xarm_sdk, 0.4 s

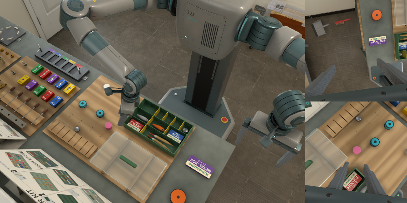R 575 -112 85, 16 -24 -96, -81 -58 1, 47. L 493 421 259, 0 0 -100, 0 -100 0, 128. Base. Camera 975 352 1053, -46 -34 -82, -57 82 -1
right.set_servo_cartesian([575.4, -112.0, 85.0, 179.5, -17.1, -54.2])
right.set_gripper_position(310)
left.set_servo_cartesian([493.3, 421.3, 258.8, 179.9, 0.1, 0.0])
left.set_gripper_position(850)
base.move(0.0, 0.0, 0.0)

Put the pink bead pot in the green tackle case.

right.set_servo_cartesian([607.7, -151.1, 76.6, 179.8, -4.2, -12.5])
left.set_servo_cartesian([493.4, 421.6, 258.6, 180.0, 0.1, 0.0])
base.move(0.1, 0.1, 0.0)
